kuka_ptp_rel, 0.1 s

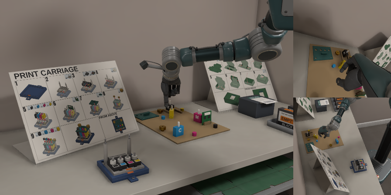R joints 18 49 -32 87 14 -81 93, 504 -426 97, 0 0 -100, 37 -93 0, 8, tips 15 30 125, 16 63 125, 6 44 74, -10 40 65, -21 39 59. Torso joints 911. Base. Camera 53 692 445, 42 -87 -26, -90 -44 1

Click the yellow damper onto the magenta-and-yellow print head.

PTP_REL {A1 0.68, A2 0.18, A3 0.85, A4 -3.22, A5 0.80, A6 1.56, A7 -1.13}
GRIP(9.0)
